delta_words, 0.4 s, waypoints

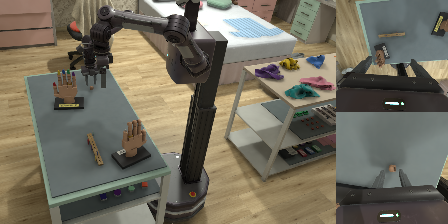R -391 1079 1731, 0 100 0, 88 0 47, 40. L -218 712 1191, 0 100 0, -26 0 96, 110. Base. Camera 1978, 6 59 81, 99 -10 0

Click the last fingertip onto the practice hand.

R right 1 down 29 away 1 ccw 1 L right 0 B500500500
